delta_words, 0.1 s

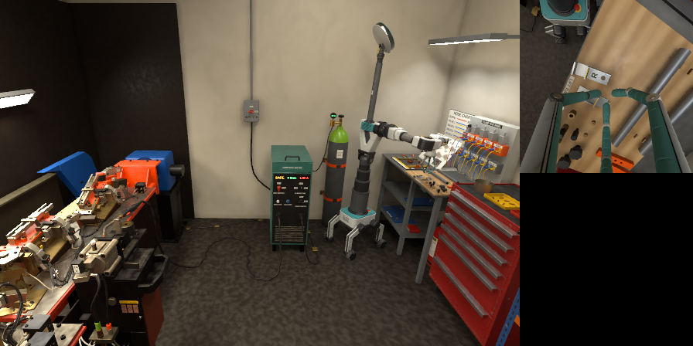R 1440 911 2372, 1 100 1, 100 -1 -2, 24, tips 0 -18 199, 16 10 199, -16 9 199. Base. Camera 1830, 0 36 93, 100 0 0

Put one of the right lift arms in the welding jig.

R left 5 down 1 near 39 tipaway 0 close 1t500500501i501500500m500500500 B500500500
